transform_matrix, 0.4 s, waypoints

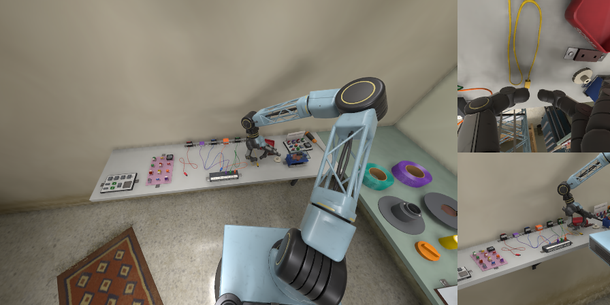R 624 48 42, -24 -28 -93, 28 -94 21, 13, tips 0 -20 158, 30 125 157, 0 17 160, -30 124 157. Camera 17 208 831, 64 4 -77, 6 -100 0
matrix: 0.928 0.281 -0.244 0.624 0.210 -0.937 -0.280 0.048 -0.307 0.208 -0.929 0.042; gripper: 0.013; thumb: 0.000 -0.020 0.158; index: 0.030 0.125 0.157; middle: 0.000 0.017 0.160; ring: -0.030 0.124 0.157

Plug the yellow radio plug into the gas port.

matrix: 0.945 0.161 -0.285 0.631 0.104 -0.974 -0.203 0.048 -0.311 0.162 -0.937 0.012; gripper: 0.008; thumb: 0.000 -0.019 0.158
